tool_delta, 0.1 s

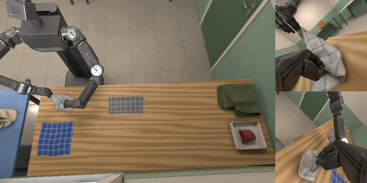R -690 1271 506, 0 100 0, 99 0 13, 0, tips 13 39 103, 17 47 105, 3 47 104, -11 42 102, -23 45 92. L -586 1420 469, -34 94 6, 92 35 -19, 0, tips 13 -35 102, 17 -47 104, 3 -47 103, -10 -45 103, -23 -46 92. Base. Camera 2217, 0 92 38, 100 0 0

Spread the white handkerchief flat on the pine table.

R500500500t502512494i500491496m500497499r500500500l500500500 L500501500t501491496i500506498m500501500r500501500l500500500 B500500500
